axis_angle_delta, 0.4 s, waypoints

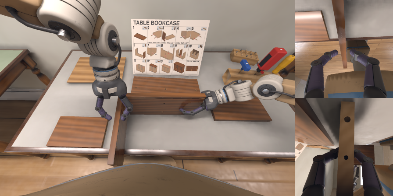R 373 -161 65, 0 85 -53, -100 0 0, 10, tips 0 -13 145, 0 15 146. L 264 106 182, -32 1 -95, -1 -100 0, 30, tips 0 24 146, 0 -23 146. Base. Head 1 55. Camera 97 -1 539, 57 1 -82, 1 -100 0

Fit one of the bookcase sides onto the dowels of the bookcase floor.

right position: 0.0 0.0 0.1; rotation: -0.98 -0.16 0.11 0.2; gripper: 0.0; thumb: 0.0 3.7 -2.5; index: 0.0 -5.0 -4.4
left position: 0.7 0.3 4.1; rotation: 0.08 -0.08 0.99 9.8; gripper: 2.2; thumb: 0.0 -0.6 0.0; index: 0.0 0.6 0.0
base: 0.0 0.0 0.0
